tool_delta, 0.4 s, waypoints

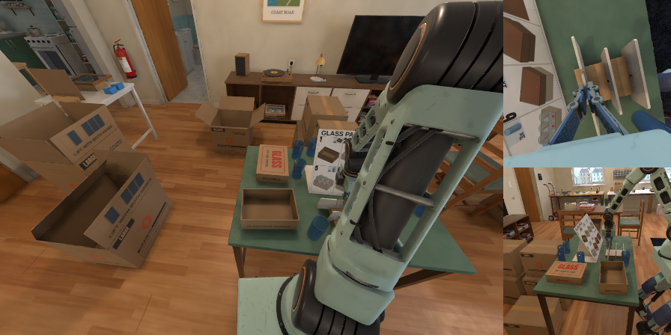R 389 589 382, 24 97 -3, -10 0 -99, 4. Base. Camera 667, 0 72 70, 100 0 0

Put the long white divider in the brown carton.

R499503444501500500496
